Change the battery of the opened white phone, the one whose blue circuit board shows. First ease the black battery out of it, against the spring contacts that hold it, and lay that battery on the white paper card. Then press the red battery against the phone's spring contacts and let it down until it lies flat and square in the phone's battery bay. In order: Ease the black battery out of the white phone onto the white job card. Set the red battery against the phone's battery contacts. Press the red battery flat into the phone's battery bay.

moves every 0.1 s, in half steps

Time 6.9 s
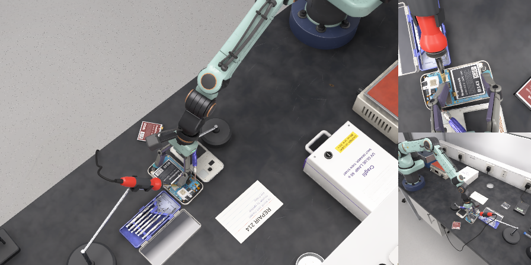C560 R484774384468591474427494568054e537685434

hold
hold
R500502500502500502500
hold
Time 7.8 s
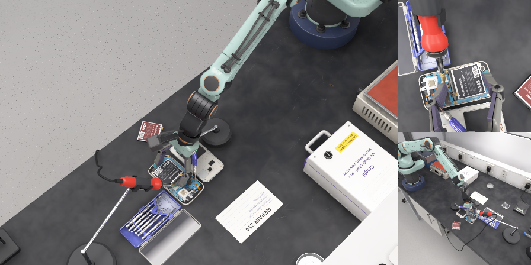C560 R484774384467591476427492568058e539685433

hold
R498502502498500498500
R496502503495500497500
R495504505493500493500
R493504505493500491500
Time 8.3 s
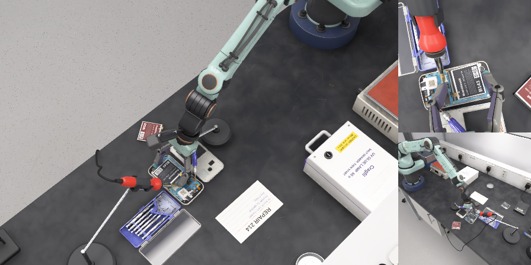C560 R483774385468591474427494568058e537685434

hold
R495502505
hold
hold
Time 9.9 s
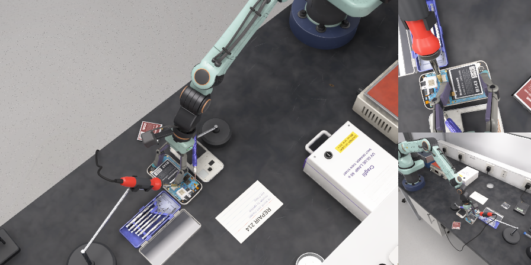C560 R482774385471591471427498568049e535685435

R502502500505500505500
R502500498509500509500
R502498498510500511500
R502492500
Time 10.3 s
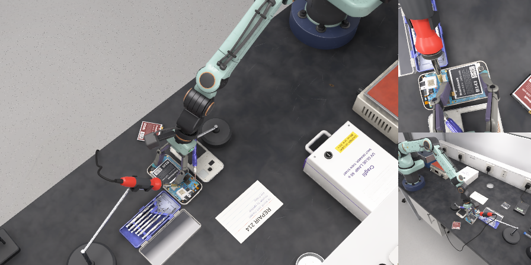C560 R483773385467591475427493568049e537685434

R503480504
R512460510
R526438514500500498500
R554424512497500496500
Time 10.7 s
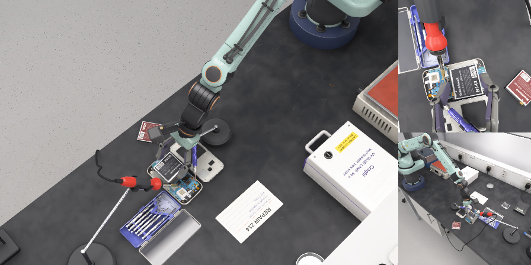C560 R484769386466591476427491568049e540680434

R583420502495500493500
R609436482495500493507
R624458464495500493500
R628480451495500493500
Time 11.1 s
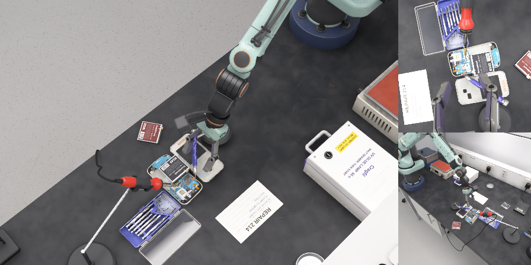C560 R498758385469591473427495568046e548668437

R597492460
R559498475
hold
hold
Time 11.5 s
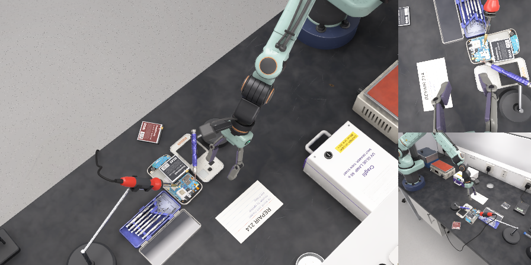C560 R510757380471591472427498568046e554666436

hold
hold
R487500508500500500503
R472500518500502500509
R444500530500504500500
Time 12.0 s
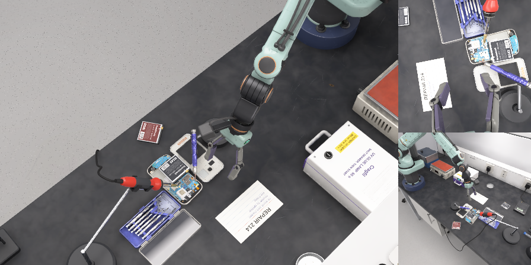C560 R509757381471591472427498568055e553666436

R422502536498506500506
R400510533498506498500
R393524526498506498504
R399544515498506498500
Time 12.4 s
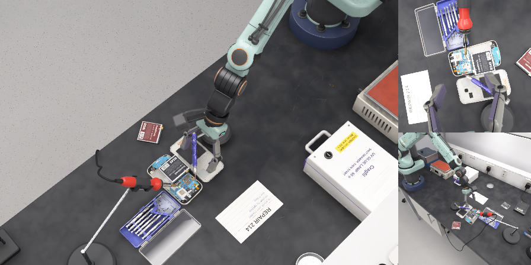C560 R498758385471591472429499570063e546668438

R416560506498506500500
R441562498500506500500
R461552496
R479534495
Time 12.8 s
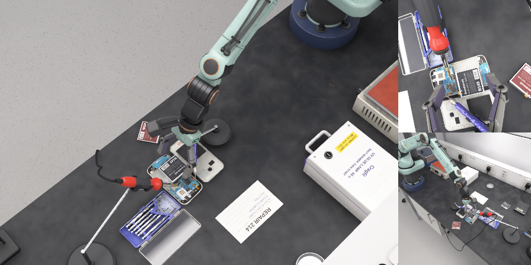C560 R485767386470591472431500573065e538678436

R490518497498502500500
hold
hold
R500500500500500500500
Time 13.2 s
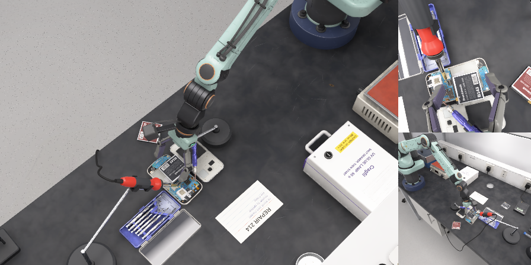C560 R484769386470591472432500573065e537681436

hold
hold
R507510503500498500494
R511520506
R511526506
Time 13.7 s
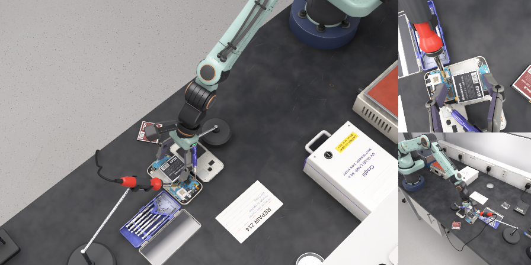C560 R485771386470591472431500573059e537681436

R507524505500498500500
R502516502
hold
hold
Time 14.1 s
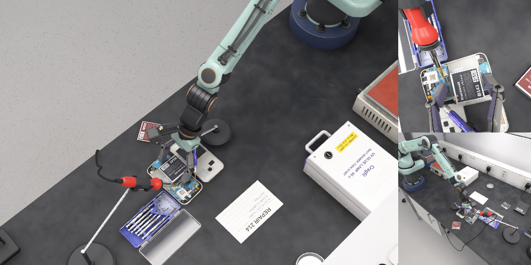C560 R485774387470591472431500572059e537682436

hold
R500500500500500500487
hold
hold
hold
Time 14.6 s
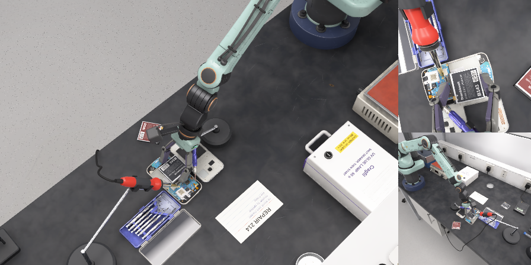C560 R485773387470591472431500572049e537682436

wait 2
R496494501
R490486499
R485466496
R489448494
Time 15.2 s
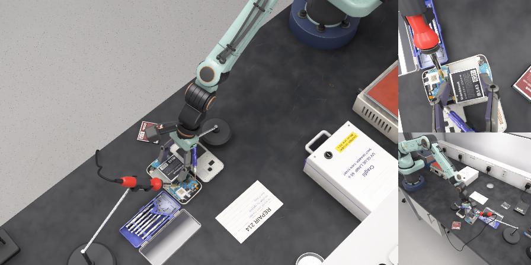C560 R484772387470591472431500572049e536682436

R521434489
R558430483500498500500
R597444470500496502500
R617462459
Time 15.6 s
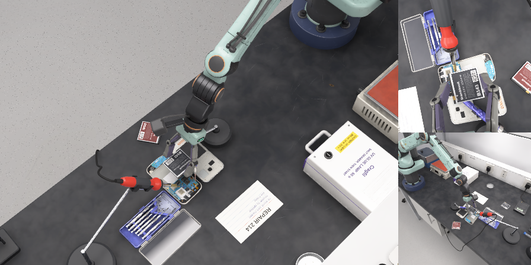C560 R490762384470591471430500572049e541674437

R628480447500496502500
R629492441500496502500
R626508435500496502500
R618522434500496502500
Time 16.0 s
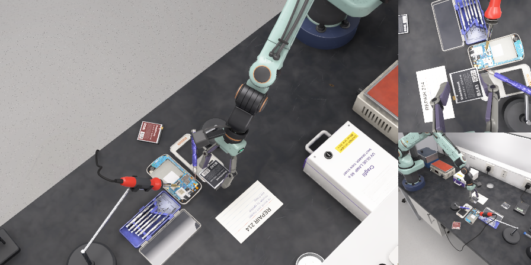C560 R510760375470591471429499570049e552670434

R598546437500496502500
R577562442498496502500
R550566454498496500500
R530558467
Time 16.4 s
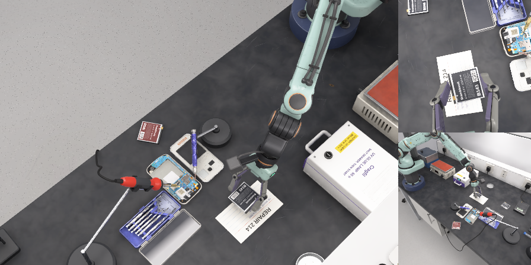C560 R523768366470590470427498569049e559677427

R514538482
R507520491500498500500
R503508495
hold
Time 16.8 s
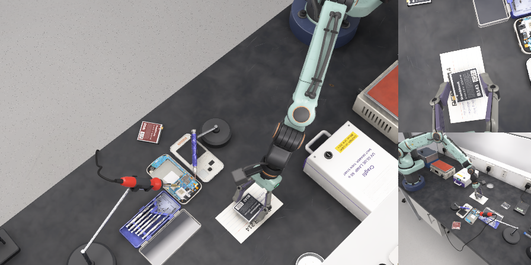C560 R525772364470590470427498568049e559681425

hold
hold
R500508500
R500514498
R502518498
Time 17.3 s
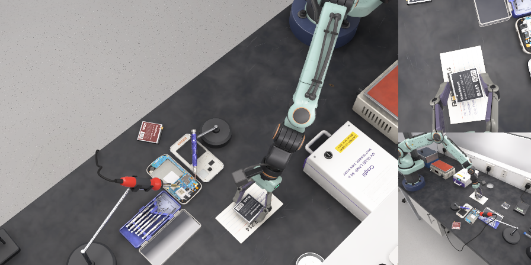C560 R525773364470590470427498568049e559682425

R502516498
R502512500500500498500
R500506500
hold
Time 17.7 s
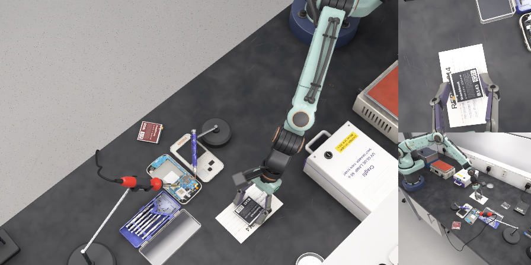C560 R525775363470591470427499568049e559684425

hold
R500502500502500500510
R500502500500500500508
hold
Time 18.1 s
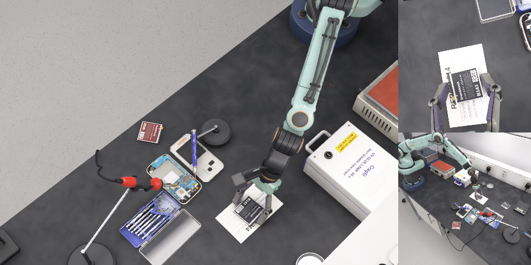C560 R525776363471591470427499568059e559684425

R500500500500500500500
R500496500
R497484505
R489468510500496500500
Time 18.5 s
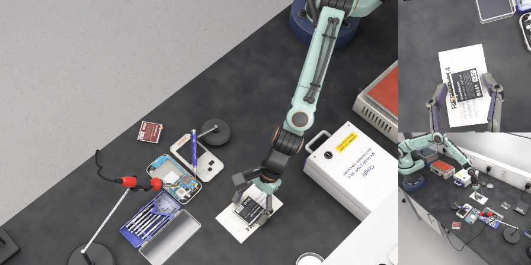C560 R525775363471591470427499568057e559683425

R468448529500490500500
R446432548500484500500
R425424567502478498503
R414424579502474498500
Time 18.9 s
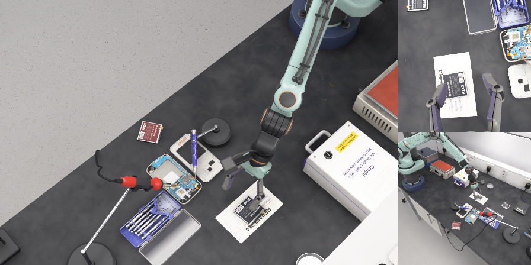C560 R518766369473591468422499563057e555674430

R404434589502472498500
R398450594502472498503e448454556
R393468598502472498500
R391484601504472497500
